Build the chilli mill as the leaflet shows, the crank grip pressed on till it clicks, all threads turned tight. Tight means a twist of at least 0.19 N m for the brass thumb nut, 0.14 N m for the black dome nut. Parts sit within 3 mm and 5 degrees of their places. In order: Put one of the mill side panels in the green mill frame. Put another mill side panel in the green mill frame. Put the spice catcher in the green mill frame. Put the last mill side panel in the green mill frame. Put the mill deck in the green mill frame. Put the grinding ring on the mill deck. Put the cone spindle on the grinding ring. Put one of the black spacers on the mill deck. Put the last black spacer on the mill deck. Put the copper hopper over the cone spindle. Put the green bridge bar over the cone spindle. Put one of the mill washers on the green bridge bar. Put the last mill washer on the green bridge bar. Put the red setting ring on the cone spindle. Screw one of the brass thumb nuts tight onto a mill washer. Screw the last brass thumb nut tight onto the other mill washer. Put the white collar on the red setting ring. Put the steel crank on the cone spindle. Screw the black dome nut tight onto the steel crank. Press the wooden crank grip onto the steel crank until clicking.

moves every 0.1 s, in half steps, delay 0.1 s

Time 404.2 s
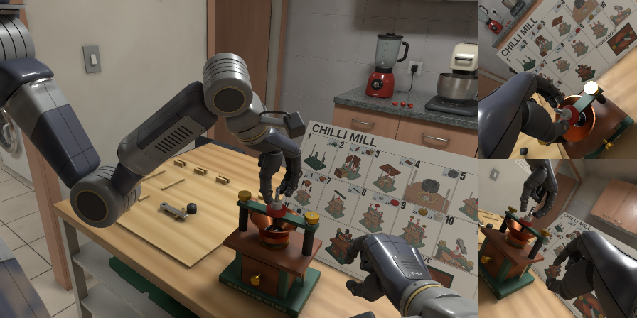C523 R544592356482576562501437577012t515528625i515565626m506544574r490540566l478540559e485569279 L518577389500600501429501430028t514475625i524431625m507432625r490459565l479460559e442577384

L452490541500496500500
L441516553500496500500
L433534560500496500500
L430542562500496500500
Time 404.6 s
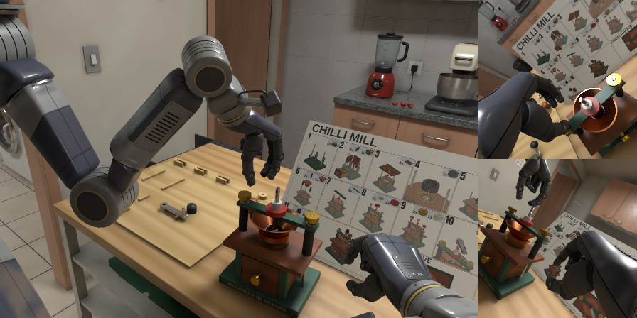C523 R544592356482576562501437577012t515528625i515565626m506544574r490540566l478540559e485569279 L508572397501600501431501428029t514475625i524430625m507431625r490460566l479461560e439580387

L428544563501496502500
L429544565501496502500
L431544564500496500500
L430542562500496500500
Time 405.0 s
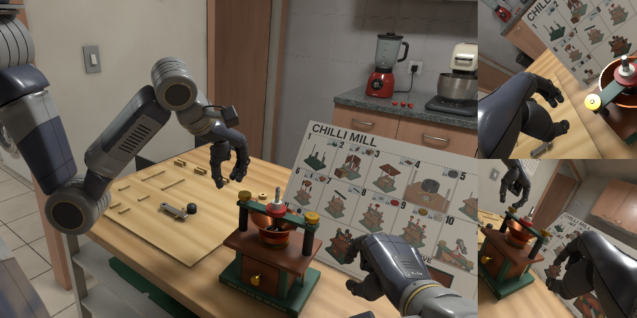C523 R544592356482576562501437577012t515528625i515565626m506544574r490540566l478540559e485569279 L493582411500600501433501426029t514475625i524430625m507431625r490460566l479461560e422589392

L430544562500496500500
L430544562500496500500
L430544562500496500500
L432544561500496500500
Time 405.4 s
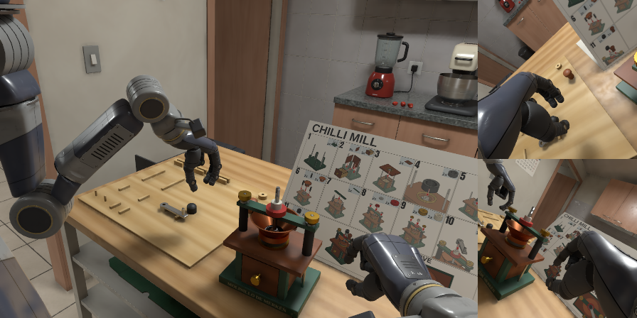C523 R544592356482576562501437577012t515528625i515565626m506544574r490540566l478540559e485569279 L480591423500600501435501424029t514475625i524430625m507431625r490460566l479461560e403593395

L432544561500496500500
L432542561500496500500
L433542560500496500500
L439538554500496500500
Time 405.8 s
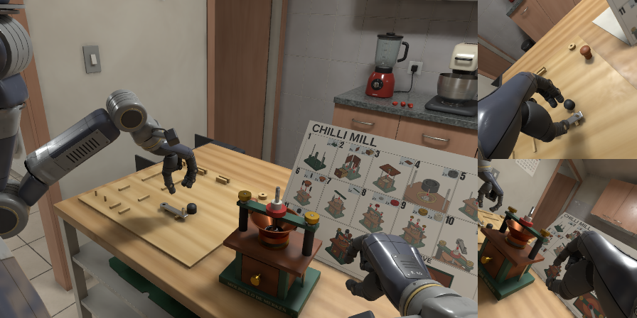C523 R544592356482576562501437577012t515528625i515565626m506544574r490540566l478540559e485569279 L463602439500600500437500422029t514475625i524430625m507431625r490460566l479461560e385592392

L451530542500496500500
L465522531
L482510516
L493502504
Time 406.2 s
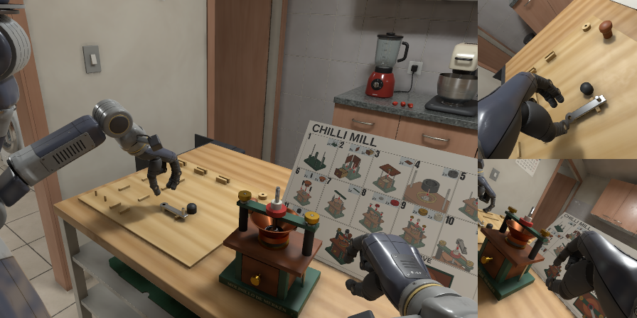C523 R544592356482576562501437577012t515528625i515565626m506544574r490540566l478540559e485569279 L452609449500600500439500421029t514475625i524430625m507431625r490460566l479461560e377590388

hold
hold
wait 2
L501500497
hold
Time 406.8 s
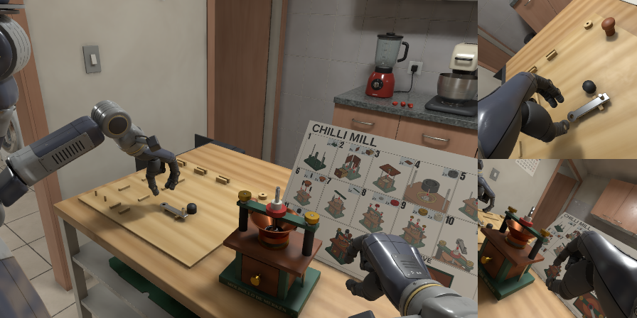C523 R544592356482576562501437577012t515528625i515565626m506544574r490540566l478540559e485569279 L451609449500600500439500420029t514475625i524430625m507431625r490460566l479461560e377590388

L499500498
hold
hold
L511518491
L522538482501500502500
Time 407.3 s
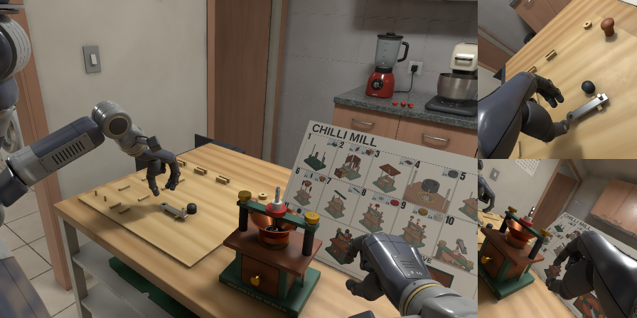C523 R544592356482576562501437577012t515528625i515565626m506544574r490540566l478540559e485569279 L452610449500600500440500420029t514475625i524430625m507431625r490460566l479461560e377590388

L522544482
L515542486t501495500i500503500m500504500
L506534491t501494500i500504500m500505500
L501524497500502500500t500494500
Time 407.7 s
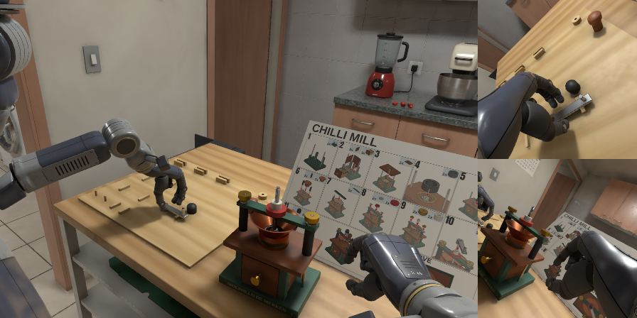C523 R544592356482576562501437577012t515528625i515565626m506544574r490540566l478540559e485569279 L457620445499600500439500421025t515473625i524432625m507433625r490460566l479461560e374590388

L498512501t500495500i500504500m500505500
L497504499t500495500i500504500m500505500
Lt500495500i500504500m500505500
Lt500497500i500504500m499500500
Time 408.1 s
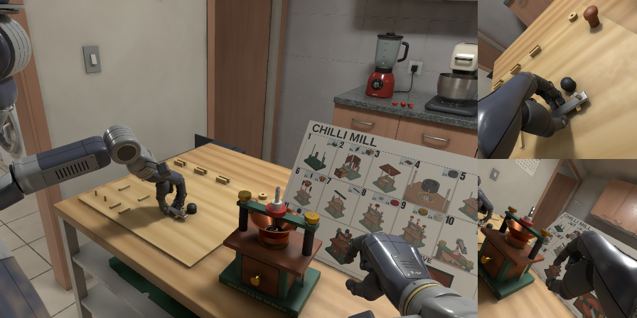C523 R544592356482576562501437577012t515528625i515565626m506544574r490540566l478540559e485569279 L457622445499600500439500421014t515467625i524437625m507438626r490460566l479461560e373589388

Lt500500499i500504500
Lt500494498i500501500m500504499
Lt501486495i499504498m500508497r500500498l500499498
Lt502478493i498507497m500510496r500500497l501500497
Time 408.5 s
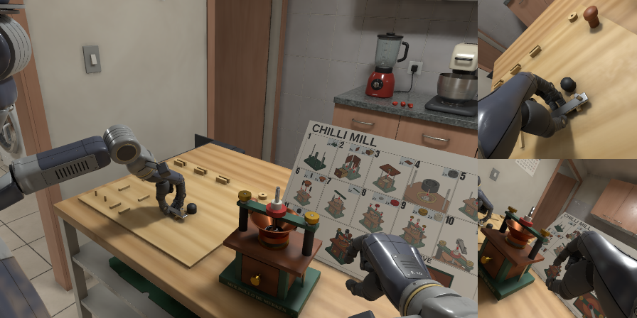C523 R544592356482576562501437577012t515528625i515565626m506544574r490540566l478540559e485569279 L457622445499600500439500421013t515466625i524438626m506439626r490460566l479461560e373589388

Lt503479492i498508497m499510495l501499497
Lt502480493m499511495r500500497l501499497
L500494500i499509497r500500497
L499472498l500500498
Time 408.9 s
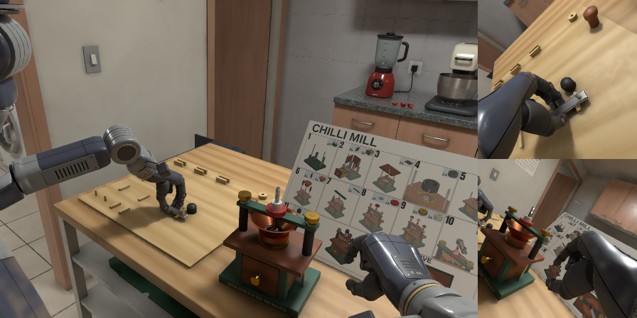C523 R544592356482576562501437577012t515528625i515565626m506544574r490540566l478540559e485569279 L457622445499600500439500421011t515464624i523438625m506439625r490460562l479460556e373589388

L502446496500502500500r500500497l500500498
L512426485500506500500
L522416475500508500500r500499497l500499498
L535420462500510500500
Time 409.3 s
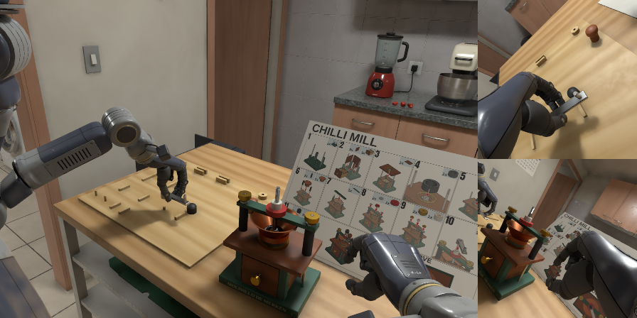C523 R544592356482576562501437577012t515528625i515565626m506544574r490540566l478540559e485569279 L458612444499600501437500422011t515464624i523438625m506439625r490460559l479460554e378591389

L548430452500512500500
L555438445500512500500r499499499l500499498
L558442441500510500500
L558444441498512501500
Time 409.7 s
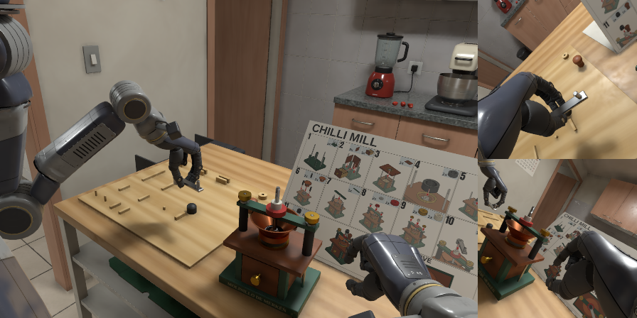C523 R544592356482576562501437577012t515528625i515565626m506544574r490540566l478540559e485569279 L470594432499600501430500428011t515464624i523438625m506439625r490458557l478458551e393593394

L558446441497512499500r500499499
L558446441499512498500
L558444441500512500500e591478488
L558444441500512500500e591472484
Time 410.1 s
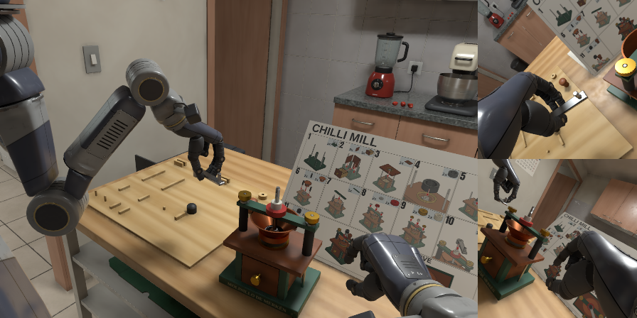C523 R544592356482576562501437577012t515528625i515565626m506544574r490540566l478540559e485569279 L484582419499600501424500435011t515464624i523438625m506439625r490457556l478458551e413592395

L558444441499512498500
L557444444499510498500
L557444444499510498500
L556444442500512500500
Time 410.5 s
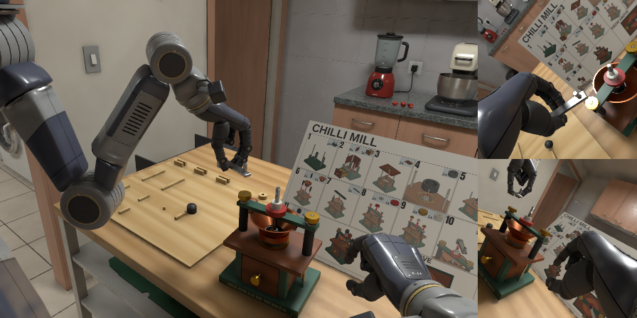C523 R544592356482576562501437577012t515528625i515565626m506544574r490540566l478540559e485569279 L497570406500600501419500441011t515464624i523438625m506439625r490457556l478458551e432584392

L558444441500512500500
L558446441499512498500
L556452442499512498500
L551468450499512498500
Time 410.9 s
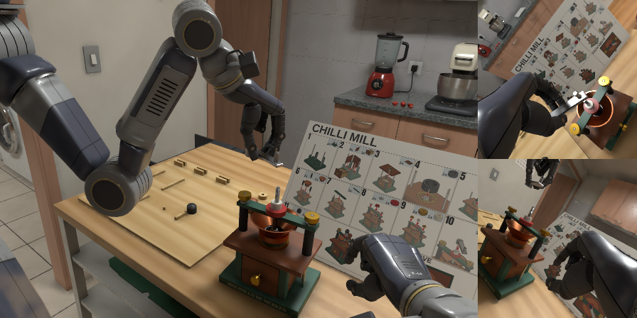C523 R544592356482576562501437577012t515528625i515565626m506544574r490540566l478540559e485569279 L511558392500600501414500449011t515464624i523438625m506439625r490457556l478458551e447574387

L542490458499512498500
L529520468499510498500
L520542479499508498500
L508548490
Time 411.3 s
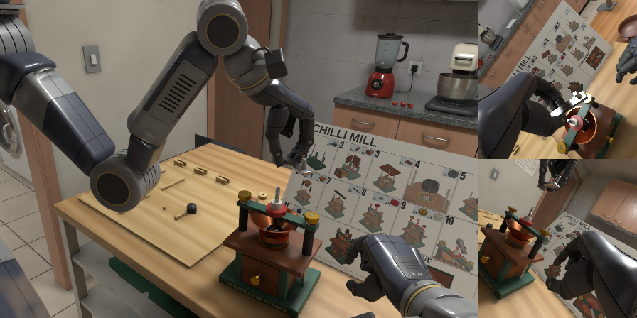C523 R544592356482576562501437577012t515528625i515565626m506544574r490540566l478540559e485569279 L520559383500600501410500456011t515464624i523438625m506439625r490457556l478458551e451568383

L501542497499502498500
L498524501499502498500
hold
hold
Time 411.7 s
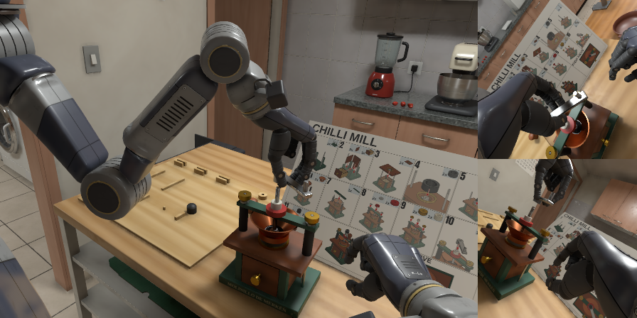C523 R544592356482576562501437577012t515528625i515565626m506544574r490540566l478540559e485569279 L521566382500600500409500458011t515464624i523438625m506439625r490457556l478458551e447573384

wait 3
L495498503
hold
hold
Lt501481493
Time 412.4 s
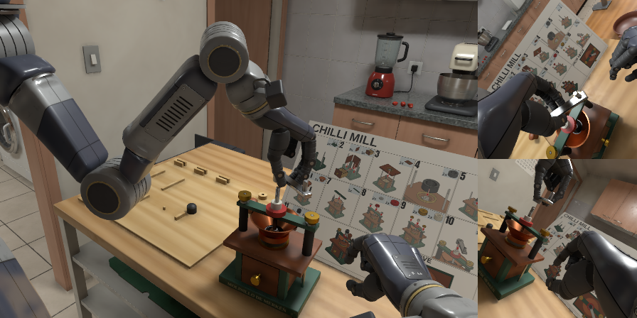C523 R544592356482576562501437577012t515528625i515565626m506544574r490540566l478540559e485569279 L521566383500600500409500458011t515464624i523438625m506439625r490457556l478458551e447573384

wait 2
L496500500500502500500
L496504500499504498500
L494508501500504496500
L494508501500504496500
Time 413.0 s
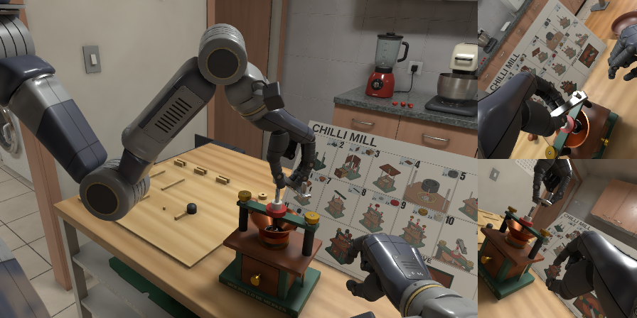C523 R544592356482576562501437577012t515528625i515565626m506544574r490540566l478540559e485569279 L521567383501600500408501460011t515464624i523438625m506439625r490457556l478458551e446574384

L496506500
L496506500499502498500
L497506499
L498506501
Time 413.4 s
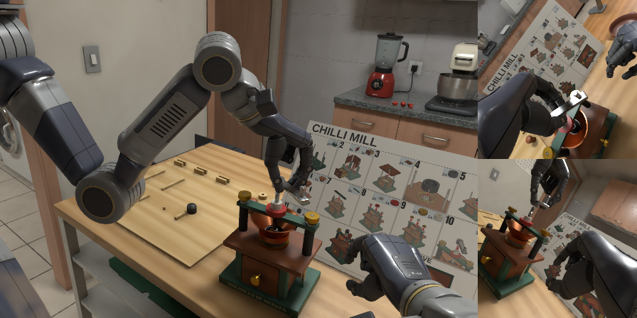C523 R544592356482576562501437577012t515528625i515565626m506544574r490540566l478540559e485569279 L520569382503600499408502462011t515464624i523438625m506439625r490457556l478458551e444576385

L497506502
L497506502
L497504502
hold
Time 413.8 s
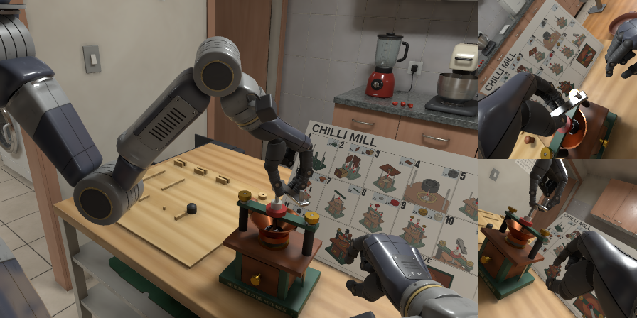C523 R544592356482576562501437577012t515528625i515565626m506544574r490540566l478540559e485569279 L520571382503600499408502462011t515464624i523438625m506439625r490457556l478458551e443577385

hold
hold
L497508499
L497518499
L496520500
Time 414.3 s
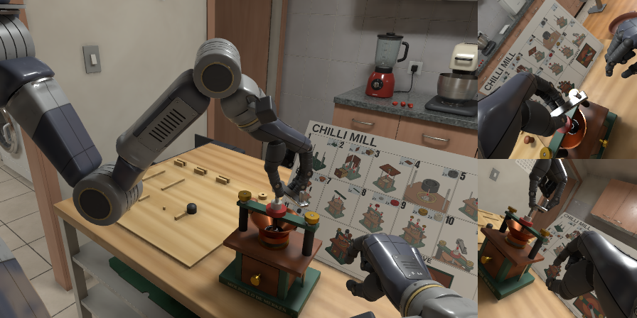C523 R544592356482576562501437577012t515528625i515565626m506544574r490540566l478540559e485569279 L520572382503600499408502462011t515464624i523438625m506439625r490457556l478458551e442577385

L497518502
L498514501
L498512501t501486495i499507498m500509496
Lt500495499i500502500m500503499
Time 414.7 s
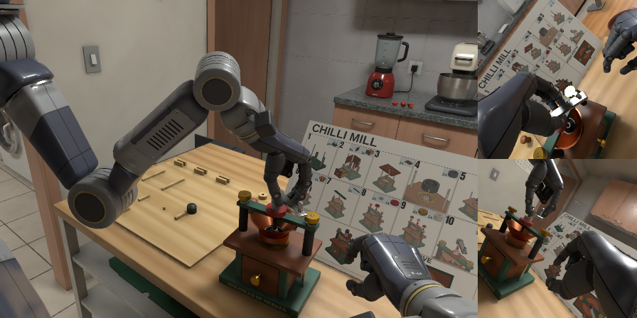C523 R544592356482576562501437577012t515528625i515565626m506544574r490540566l478540559e485569279 L521576382503600499408503462011t515464624i523438625m506439625r490457556l478458551e439579385

Lt500501500i500499500m500499500
Lt500502500i500498500m500498500
Lt500503500i500497500m500497500
Lt500503500i500496500m500496500
